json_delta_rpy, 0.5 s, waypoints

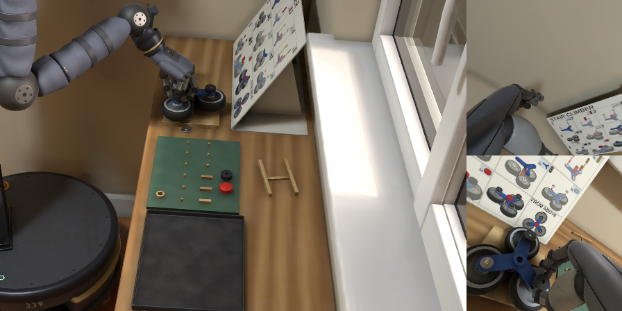R 402 -194 839, 1 2 -100, 92 -40 0, 19, tips 15 29 124, 23 62 125, 7 64 125, -10 42 57, -22 42 51. L 611 -22 1313, 0 0 -100, -100 0 0, 96, tips 15 12 123, 21 -106 124, 4 -106 125, -13 -107 122, -28 -104 102. Camera 110 -1605 1815, 24 74 -63, 97 -24 8

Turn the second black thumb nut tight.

{"right": {"position": {"x": -0.9, "y": -0.1, "z": -0.1}, "rotation": {"roll": -0.9, "pitch": 0.3, "yaw": -7.4}, "grip": 0.04, "thumb": {"thumb_x": 0.2, "thumb_y": 8.9, "thumb_z": -2.6}, "index": {"index_x": -0.9, "index_y": -4.9, "index_z": -1.7}, "middle": {"middle_x": -0.2, "middle_y": -6.9, "middle_z": -2.7}, "ring": {"ring_x": -0.3, "ring_y": -0.3, "ring_z": 0.3}, "little": {"little_x": 0.6, "little_y": -0.8, "little_z": 0.5}}, "left": {"position": {"x": -0.4, "y": -1.2, "z": 0.0}, "rotation": {"roll": 0.0, "pitch": -0.1, "yaw": 0.0}}}
